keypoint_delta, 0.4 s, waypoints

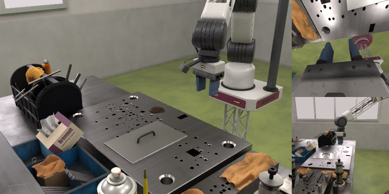R 204 385 969, 0 100 0, -63 0 78, 45. Camera 632, -1 39 92, 100 2 0

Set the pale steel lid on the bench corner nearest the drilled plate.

R351559496499500498499500498
